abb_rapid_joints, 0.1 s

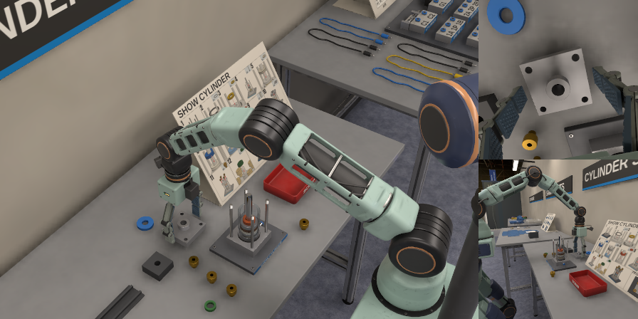R joints -10 57 -18 77 19 49 -10, 625 -13 33, 0 -1 -100, -5 -100 1, 100. Torso joints 371. Camera -104 858 1289, 40 -62 -67, -85 -53 -1
MoveAbsJ [-10.0,56.5,-18.1,77.4,19.5,49.3,-10.2], vmax, fine, tool0;
g_MoveTo 100.5;
Set_torso [371.1];

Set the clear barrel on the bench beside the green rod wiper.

MoveAbsJ [-10.1,56.0,-18.2,77.5,19.3,49.7,-10.1], vmax, fine, tool0;
